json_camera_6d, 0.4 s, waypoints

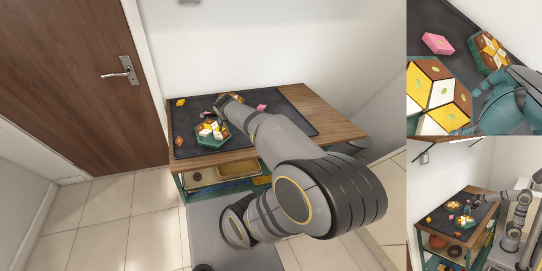R 86 -51 649, 0 64 77, 26 -75 61, 36, tips 12 6 105, 12 73 105, 5 37 62. Base. Camera 528, 0 -64 -77
{"arm": {"position": [0.086, -0.051, 0.649], "rotation": [-0.966, -0.198, 0.167, 0.259, -0.746, 0.614], "gripper": 0.036, "thumb": [0.012, 0.006, 0.105], "index": [0.012, 0.073, 0.105], "middle": [0.005, 0.037, 0.062]}, "base": [0.000, 0.000, 0.000]}

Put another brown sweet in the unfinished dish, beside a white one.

{"arm": {"position": [0.228, -0.109, 0.690], "rotation": [-0.994, -0.084, 0.074, 0.112, -0.767, 0.632], "gripper": 0.037, "thumb": [0.013, 0.005, 0.105], "index": [0.012, 0.073, 0.105], "middle": [0.005, 0.037, 0.061]}, "base": [0.000, 0.000, 0.000]}
